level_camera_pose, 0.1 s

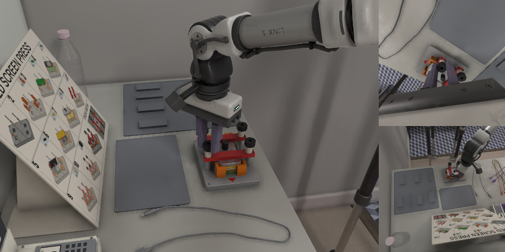R 39 434 562, 0 100 0, -80 0 59, 21. Base. Camera 1268, 0 57 82, 100 0 0
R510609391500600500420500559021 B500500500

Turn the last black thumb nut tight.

R510608391500600500458500591011
